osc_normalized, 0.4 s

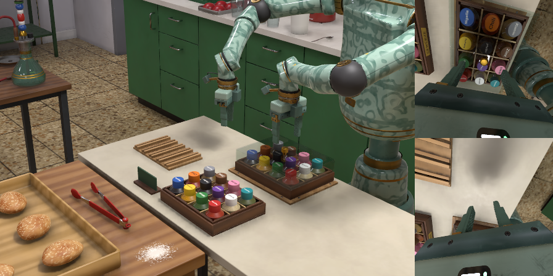R 476 -237 115, 0 0 -100, -67 -75 1, 43. L 369 12 145, 1 0 -100, -95 -33 -1, 80. Base. Camera 1131 1586 916, -28 -87 -41, -95 31 0

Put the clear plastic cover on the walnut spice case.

[0.000, 0.000, 0.000, 0.000, 0.000, 0.000, 0.23, -0.232, 0.431, 0.142, 0.000, 0.000, 0.000, -0.46, 0.000, 0.000, 0.000]
